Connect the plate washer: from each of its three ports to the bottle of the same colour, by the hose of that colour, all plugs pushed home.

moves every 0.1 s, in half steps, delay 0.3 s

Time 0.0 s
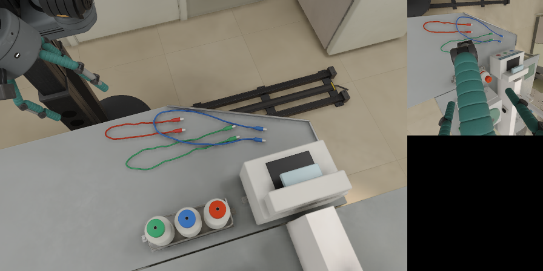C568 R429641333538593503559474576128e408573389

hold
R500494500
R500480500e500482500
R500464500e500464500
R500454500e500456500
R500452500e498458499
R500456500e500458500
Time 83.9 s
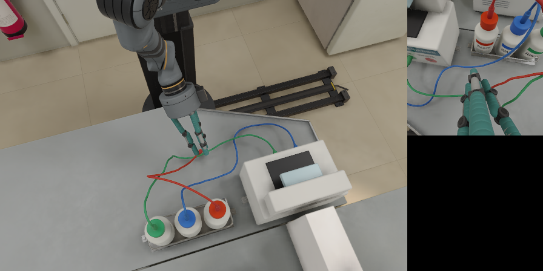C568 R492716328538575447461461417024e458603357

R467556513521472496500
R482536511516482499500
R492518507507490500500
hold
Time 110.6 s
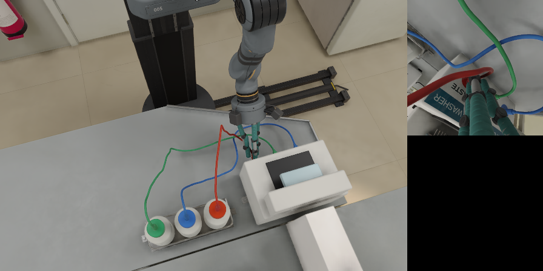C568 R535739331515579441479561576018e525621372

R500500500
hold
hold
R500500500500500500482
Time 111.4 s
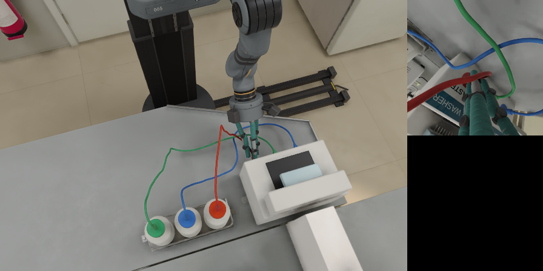C568 R535739331518575436479566572017e524625373

hold
hold
hold
hold
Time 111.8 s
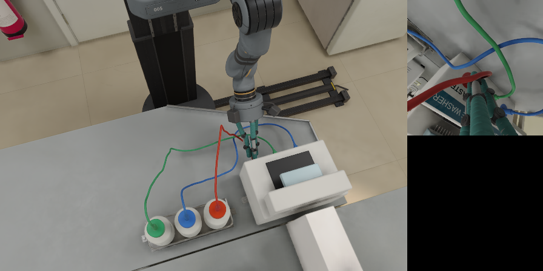C568 R535739331518575436479567572012e524625373

hold
hold
hold
R505498481497500498500
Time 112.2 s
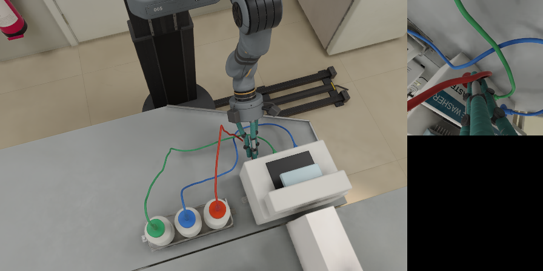C568 R535739331518575436479567572011e524625373

R508496463492500497500
R512494451490498497500
R515492444
R515492444488500496500
R512492454490500497500
R506496479496500499500
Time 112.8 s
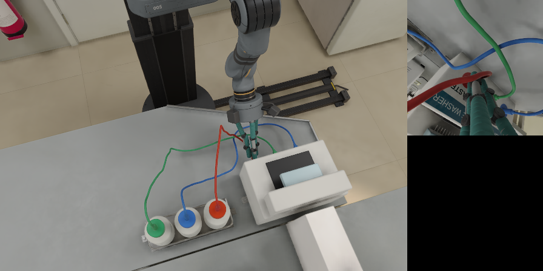C568 R535739331518574436479567572011e524626372

R499500502502500501500
R498500506
R497502508
hold
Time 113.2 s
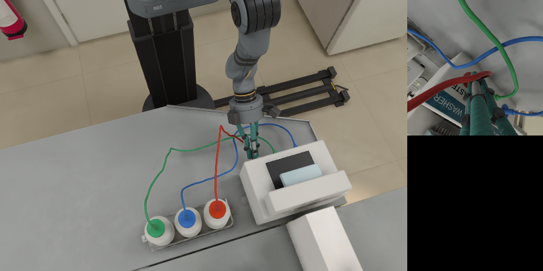C568 R535739330518575436480567572011e524626372

hold
R499500502502500501513
R501500498500500500500
hold
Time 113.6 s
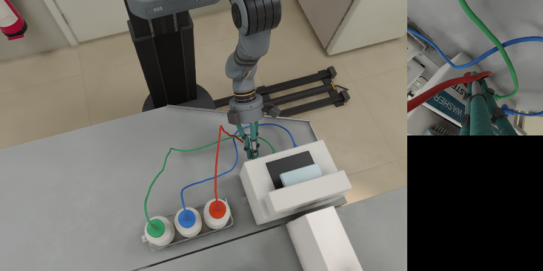C568 R535739330518574436479567571011e524626372

R500498497
R499492502
R497486510
R495472519
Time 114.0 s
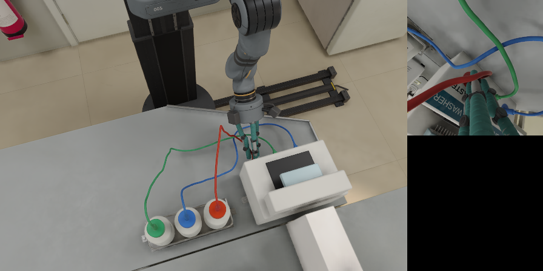C568 R535739330519574436479567571022e524626372

R492458524
R494444528
R496434532500500500540
R500422533500500500540
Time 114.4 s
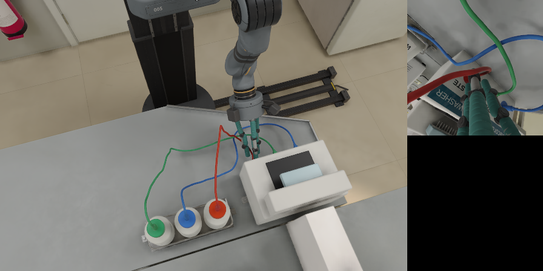C568 R535736332519574436479567571024e523622373

R503414532500500500540
R511410536500500500540
R514416541500502500534e503412578
R518440549
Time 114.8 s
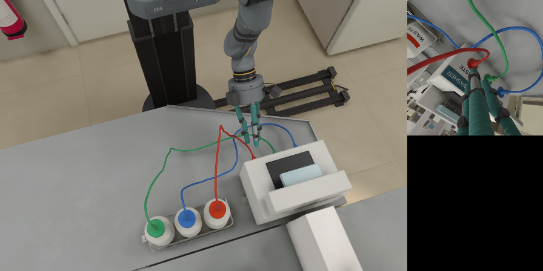C568 R534721338519574436479567571029e523608379

R520468556
R518500552
R516520542
R511528528
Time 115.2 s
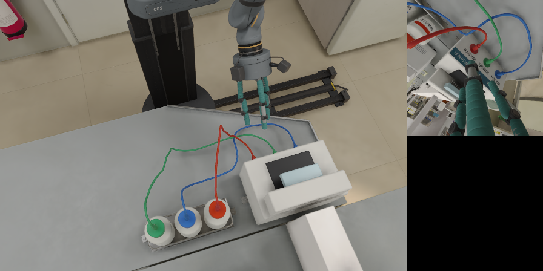C568 R536704347519574436480567572063e524591394

R507524518
R503514510
hold
hold
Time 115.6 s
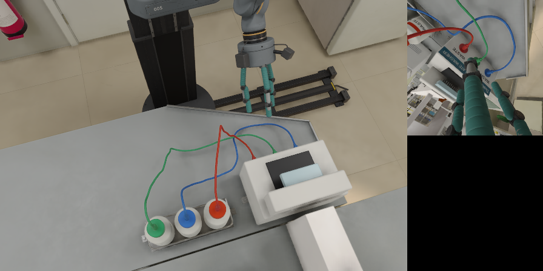C568 R540707357518574435480567571070e529593400

hold
hold
hold
hold
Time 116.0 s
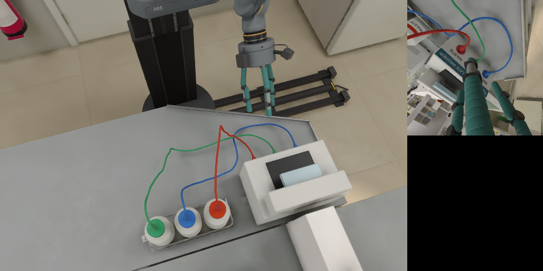C568 R540708358518574435480567571070e530595400

hold
hold
hold
hold
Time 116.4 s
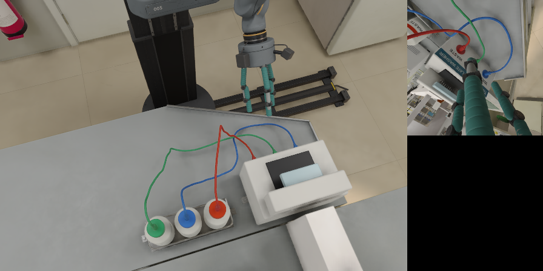C568 R540708358518574436480567571070e530595400

hold
hold
hold
hold
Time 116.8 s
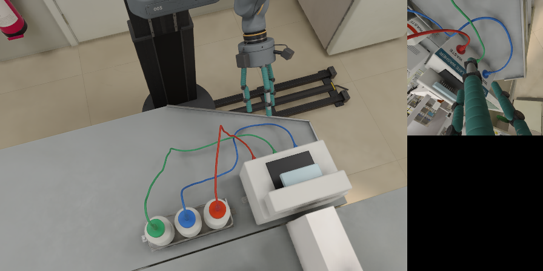C568 R540708358518574436480567571070e530595400

done
